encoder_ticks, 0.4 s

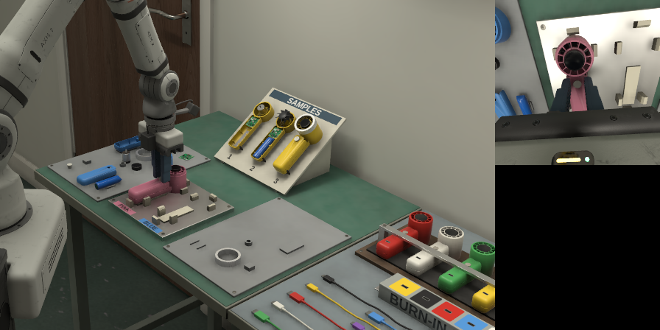R joints 35 43 113 0 24 14, 456 -280 56, 0 0 -100, -75 -66 0, 20. Torso joints 550. Base. Camera -1230 -451 942, 89 -1 -45, 0 -100 2
2449,2533,3337,2047,2320,2202,20,550,0,0,2048

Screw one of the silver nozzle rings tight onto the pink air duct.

2480,2504,3361,2047,2326,2124,60,550,0,0,2048
